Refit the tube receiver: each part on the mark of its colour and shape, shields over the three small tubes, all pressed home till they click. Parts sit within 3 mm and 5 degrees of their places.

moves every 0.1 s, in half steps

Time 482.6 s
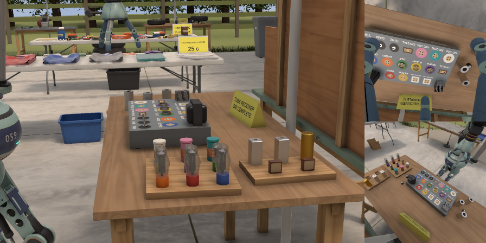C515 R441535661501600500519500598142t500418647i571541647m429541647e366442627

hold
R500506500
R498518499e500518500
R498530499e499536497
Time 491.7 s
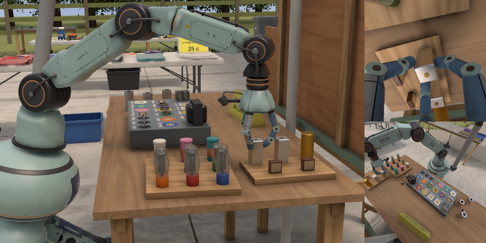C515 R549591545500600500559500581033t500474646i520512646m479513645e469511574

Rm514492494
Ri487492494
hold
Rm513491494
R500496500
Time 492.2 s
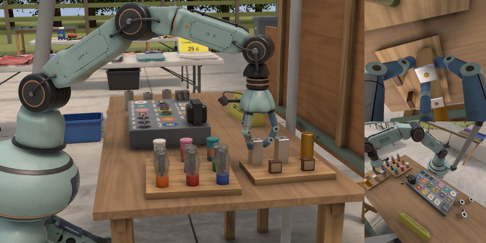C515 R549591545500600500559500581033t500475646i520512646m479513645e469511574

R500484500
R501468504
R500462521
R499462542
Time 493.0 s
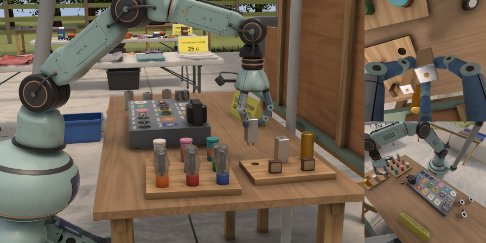C515 R548580565500600500559500581033t500475646i520512646m479512645e464502584

R486488605
R482488603501502503500
R479488600
R476490603500502500500
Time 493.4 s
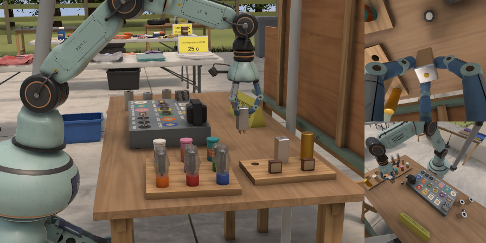C515 R544577588499600500561501580033t500475646i520512646m479512645e459496594

R472490600
R468488601502502501500
R464488600502502501500
R463488597t500512495i487493494m512490494
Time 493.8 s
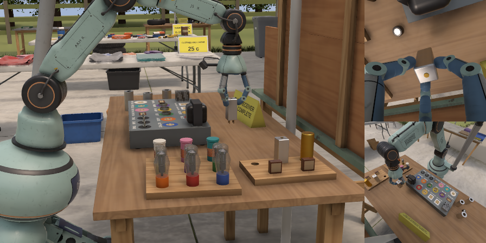C515 R537575610500600500562500579033t500475646i520512646m479512645e454491602

R458488598500502500500
R455490595
R454488592
R452488592502502501500
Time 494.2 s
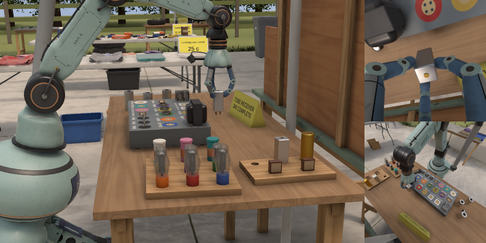C515 R528573631500600499563501578033t500475646i520512646m478512645e447487608

R448490591
R444490589501502503500
R442490589
R441494586500502500500
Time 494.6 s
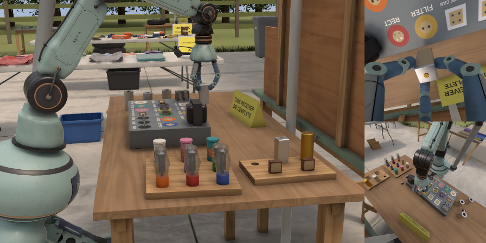C515 R516571650499600500564501577033t500475646i520512646m478512645e442484613

R440498582
R443502572
R458512552
R473520531
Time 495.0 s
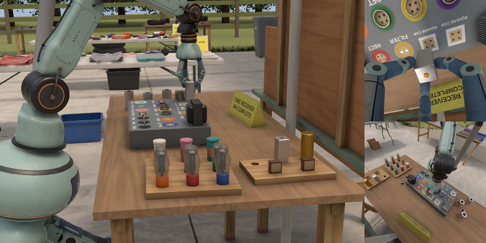C515 R505571666500600499564500577033t500475646i520512646m478512645e438483617

R490514512502502501500
hold
R501500498
R500500500
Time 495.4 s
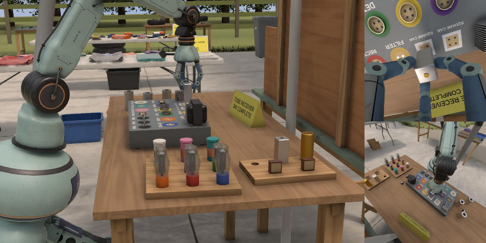C515 R503573667500600500565500576033t500475646i520512646m478512645e438483617

hold
R498502499500498500500
R496506499500496500500
R496506499i488491494m513491494
R496506499502496501500
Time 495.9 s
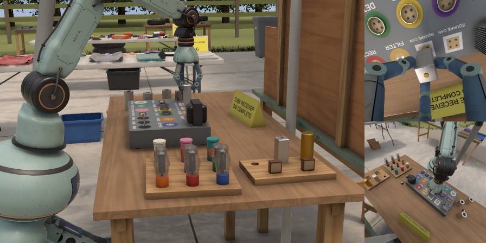C515 R503574667500600500564500577033t500475646i520512646m479512645e437483617

R496508499
R498510499
R500510500
R500510500
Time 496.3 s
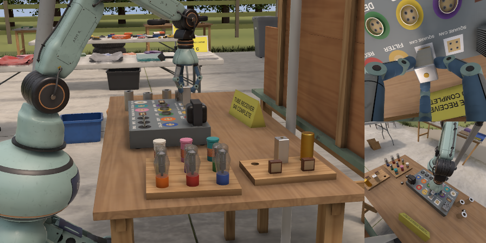C515 R502576667499600501563500578033t500475646i520512646m479512645e438483617

R500510500
R500510500
R500510500
R500510500
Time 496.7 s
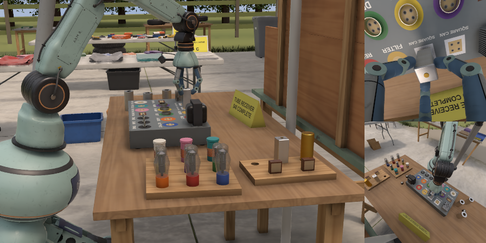C515 R502578667500600501563500578033t500475646i520512646m479512645e438484618

R500506500
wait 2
Rt500506498i494496498m506495498
Rt500500501i499500500m501500500
Rt500498500i502501500m498501500
Rt500496500i504502500m497502500
Rt500496499i504502500m496502500
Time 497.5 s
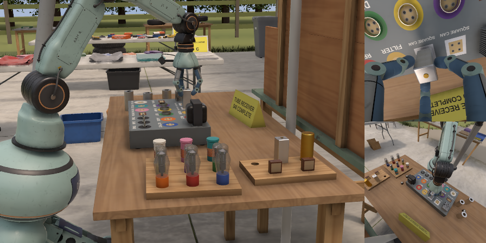C515 R502579667499600501563500578038t500472646i522513646m477514646e438484618

hold
Rt500498500i504502500
Rm498501500
R500494500t500498501i503502501m498501501
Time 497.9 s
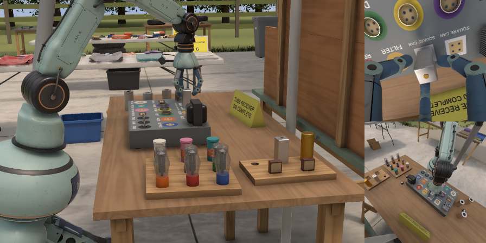C515 R502579667499600501563500578045t500469646i526515646m474515646e438484618

R500482500
R500472500
R500468500
R502472501t500512500i489494500m510494500
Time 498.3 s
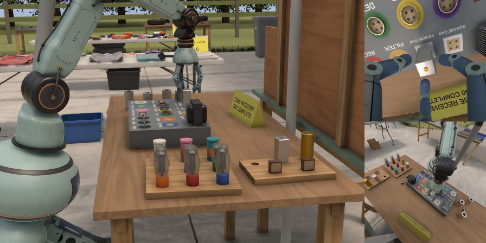C515 R502574667500600501563499578049t500467647i528516647m472516647e437483617

R502484501m511494500
R503494503498500499500t500513500i489493500m511494500
R503498503t500502499i497498499m503499499
Rt500506498i492495497m508496497
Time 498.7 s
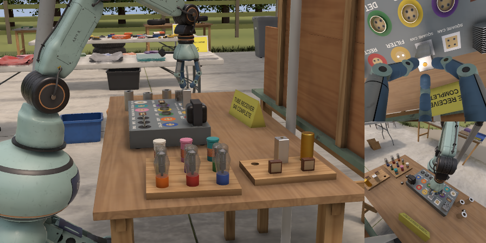C515 R503572668500600500563500578024t500480647i517510647m482510647e437483617

R502500501t500502499i497499499m502498499
Rt500507498i492495497m508495497
R500502500t500509496i489494494m511493494
R500504500t500499500i500500501m500500501
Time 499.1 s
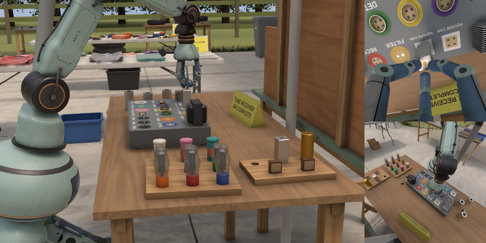C515 R503572668500600500563500578008t500487644i510506644m490506643e437483617

R500506500t500502500i497498499m503499499
R500508500t500496503i504502503m495503503
R501512498t500503499i496498498m504498498
R501514498t500498501i502501501m498501501
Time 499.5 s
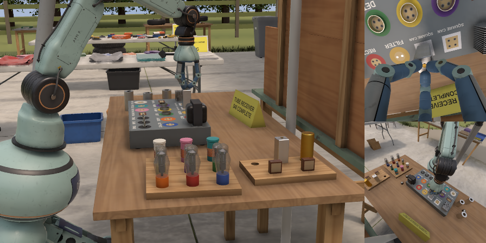C515 R503574668500600500563500578008t500486645i509505644m490506644e438483617

R500514500t500504498i495497498m505497498
R499518502t500507497i491495495m509494495
R501524503t500508497i489494494m511493494
R501526503m509495495
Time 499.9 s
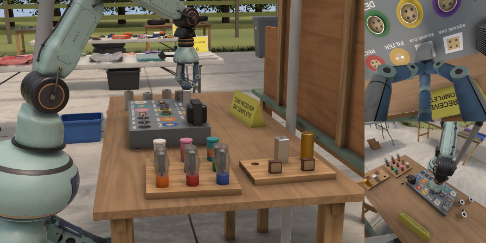C515 R503575667500600500563500578000t500492641i505503642m494503642e438483618

R502530501
R501532503
hold
Rt500503500
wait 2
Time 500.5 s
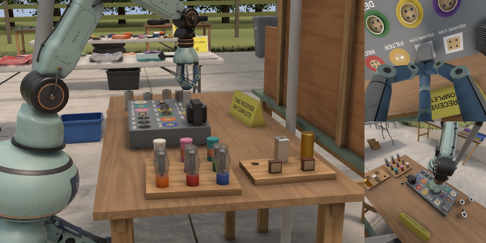C515 R503575667500600500563499578000t500492641i505503642m494503642e438483618

R501514503t500501500i494497497m506497497
R501496504t500494503i502502501m498502501
R497480510499504502500t500487505i512507504m489507504
R490468520499508502500t500487504i513508504m488508504
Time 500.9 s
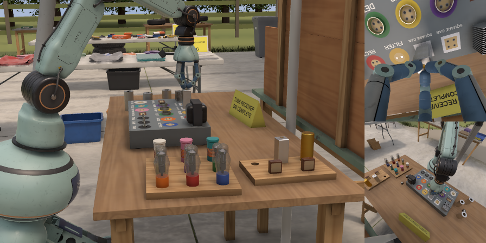C515 R502572669499600500564501577012t500484645i511506644m489506644e438483618

R473476544497516501500t500483502i518511503m483510503
R461492571497524501500t500489501m488507502
R453506588497528503500i508505501
R447514594497532503500
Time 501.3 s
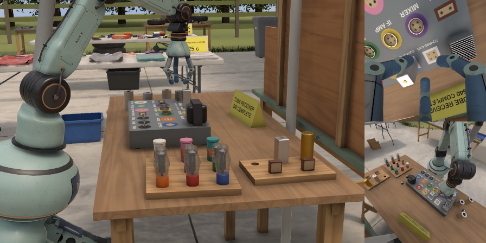C515 R494571684497600498577504564042t500471647i525515646m475514647e437485624

R447520594497534503500t500499500
R448522592497532503500
R447524594495532503500
R447524594495532503500
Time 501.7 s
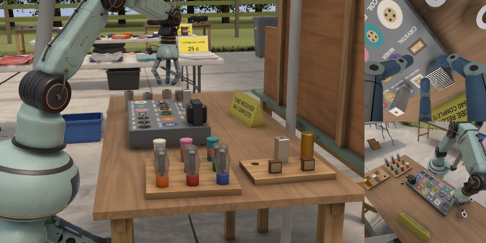C515 R482576705494600495590507543043t500470647i526515647m475515647e438491636

R448526592497532503500
R448528591497532501500
R449536589497532501500
R450544585495530503500
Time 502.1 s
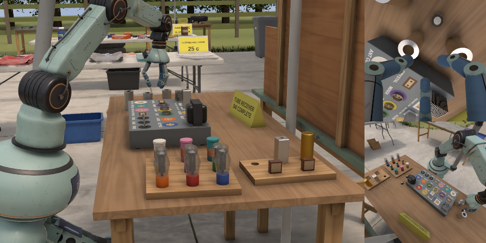C515 R471583725491599494598510520043t500470647i526515647m475515647e437501651

R457558577496526501500
R465568564497522501500
R479562540500514500500
R490550518500506500500
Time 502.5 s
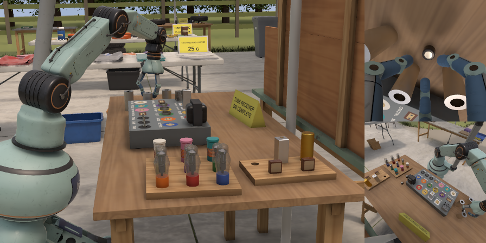C515 R464596736490599492599511506043t500470647i526515647m475515647e436514663

R496528505
R499510502502502501500
hold
hold
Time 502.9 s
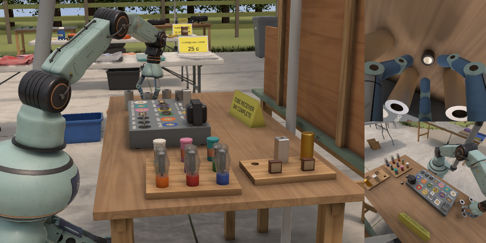C515 R464598737489599493599511505043t500470647i526515647m475515647e436516664

R499514502
R499530502501498498500t500505500i495497500m505497500
R501540503
R500536500t500505500
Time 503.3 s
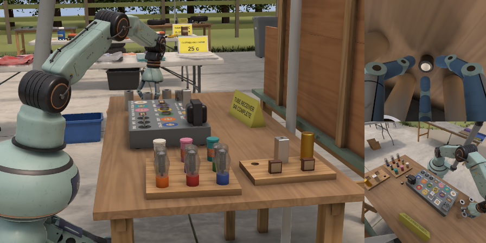C515 R464605737490599493599510506035t500474647i522513647m478512647e437517665

R500522500i497498499m503499499
Rt500506498i492495497m508496497
Rt500503499i496498499m504498499
Rt500506498i492496497m508495497
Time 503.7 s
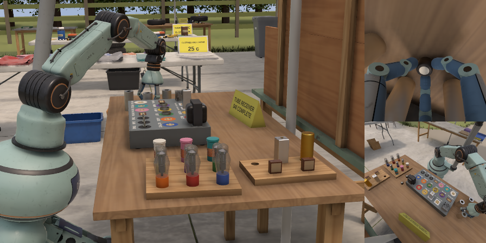C515 R464606737490599493599510506025t500478646i517510645m483510645e437518665

Rt500499501i501501501m499501501
Rt500504499i495497498m505497498
Rt500508497i489494495m510494495
Rt500511495i486492492m514492492
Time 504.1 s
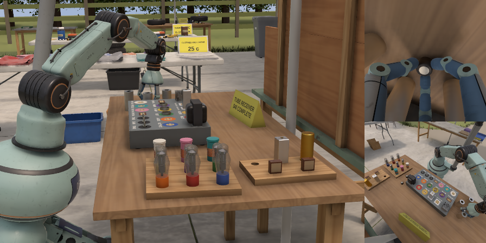C515 R464606737490599493599510506022t500480646i516509645m484509645e437518665

hold
Rm513493493
Ri488493494
hold
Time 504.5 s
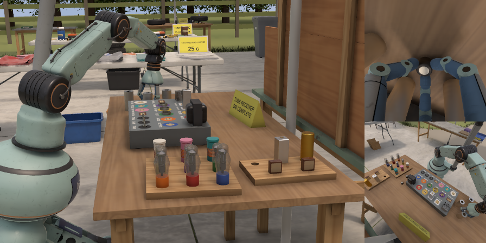C515 R464606737490599493599510506022t500480645i516509645m484509645e437518665

R500498500
R500482500
R501462498
R501434492
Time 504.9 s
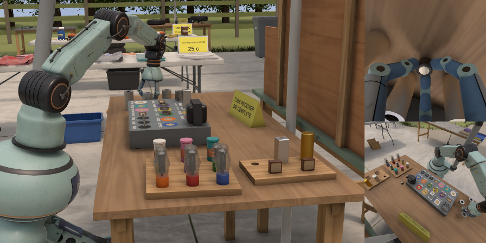C515 R464601737490599493599510506022t500480645i516509645m485509645e436516664

R499412483
R500406466
R502418446
R503440425
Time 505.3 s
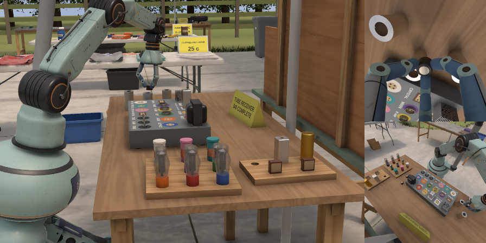C515 R464582728490599494599510506022t500480645i516509645m485509645e435505656

R502466408
R504486396
R503496392
R504500390
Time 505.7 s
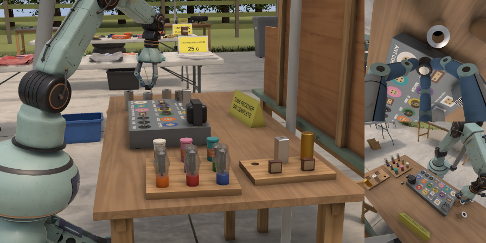C515 R465579705490599494599510506022t500480645i516509645m485509645e433490639

R504502390
R503502392i487493493m512492494
R504500390
R503500392
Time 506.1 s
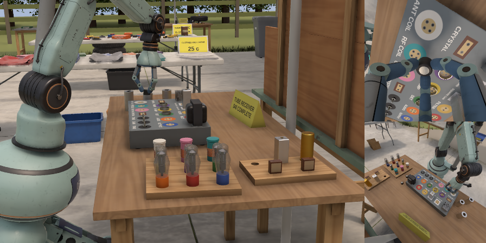C515 R465580682490599494599510506022t500480645i516509645m484509645e428480622

R503500392
R503500392
R503500392
R503502392
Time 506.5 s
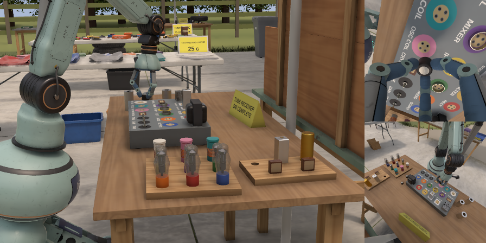C515 R466580658490599494599510506022t500480645i516509645m484509645e422474608

R503504392497500501500
R504508396
R504510403
R502516429
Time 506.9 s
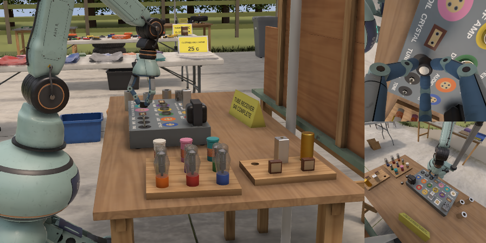C515 R466582636490599494599510505022t500480645i516509645m484509645e414471599

R503520459
R502514482
R502506494
hold
hold
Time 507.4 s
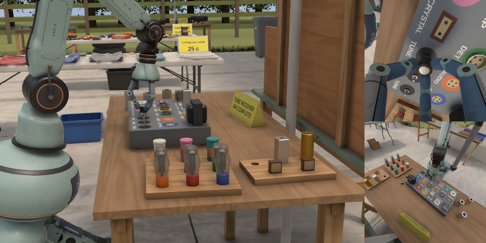C515 R466584633490599493599510505022t500480645i516509645m484509645e413471599

hold
R498500499501500498500
R496502499
R498506499501500498500
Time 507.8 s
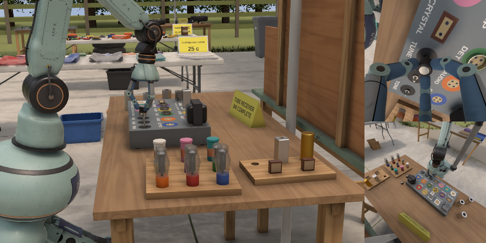C515 R466585632491599493599510506022t500480645i516509645m484509645e413471598

R499508502
R499510502
R500510500
R500510500
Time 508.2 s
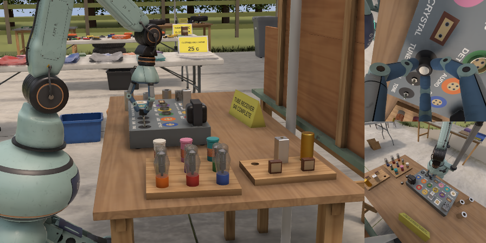C515 R466587633491599493599509506022t500480645i516509645m484509645e414471599

R500512500
R500512500
R500510500
hold
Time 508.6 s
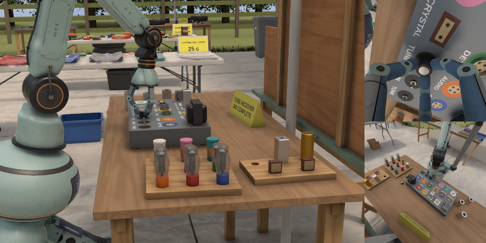C515 R466589633491599493599509506022t500480645i515509645m484509645e415471600

hold
R500500500t500507497i491495496m509494495
Rt500503499i497498499m503498499
R500498500t500499500i501500500m499501500
Rt500497500i503502500m497502500
R500490500t500495500i504502500m496502500
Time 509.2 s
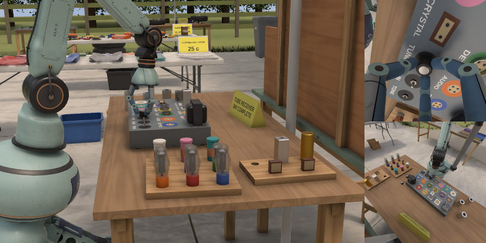C515 R466588633491599493599509506027t500477646i518510645m482510645e415471599

R500482500t500493500i506504500m493504500
R500476500t500496501i506504501m494503501
R500476500501500498500t500503501i498499501m502499501
R498484499504500495500t500503501i498499501m502499501
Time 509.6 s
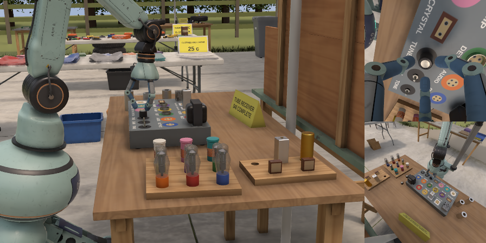C515 R466583633492600494600508506034t500474647i521512646m478512646e412471598

R498492499507500492500t500504501m503499501
R498498499509500490500t500505500i496498500m504498500
R497498497509500490500t500506500m504498500
R499498497506500494500t500506500i496498500m505497500
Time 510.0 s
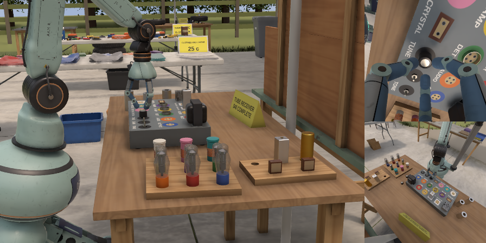C515 R465583632499600500600501506024t500480647i518510646m482510647e406470594

R498500499t500506500i496498500m504498500
R499502502t500506500i496498500m504497500
R499502502t500506500i496498500m505497500
R500504500t500506500i496498500
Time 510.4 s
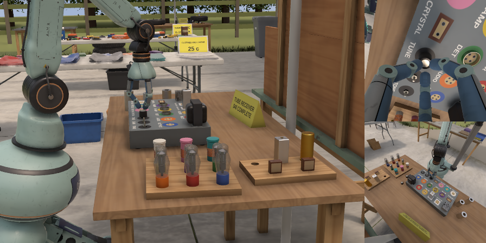C515 R465583633500600500600500506013t500488647i513508646m487507647e406470594

R500506500t500506500i496497500m505497500
R500506500t500506500i496497500m505497500
R500506500t500506500i496497500m505497500
R500508500i496498500m505497500
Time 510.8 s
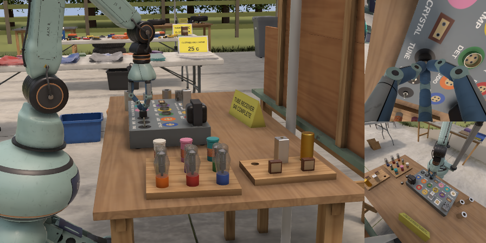C515 R465584633500600500600500506002t500494648i509505647m492505647e406470594

R500510500i495498500m505497499
R500512500t500502499i495497500
R500516500t500505497i495497497m505496497
R500522500t500509495i490494493m511493493
